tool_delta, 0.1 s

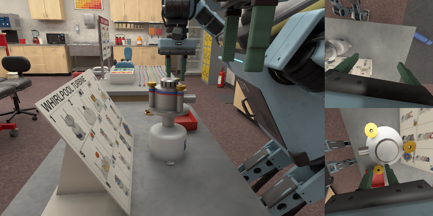R 45 124 678, 0 100 0, -99 0 -17, 35. L 116 27 320, 0 100 0, -4 0 -100, 110. Base. Camera 375, 0 32 95, 100 -1 0

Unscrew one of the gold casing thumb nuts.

R500500500500500496482 L500500500 B500500500
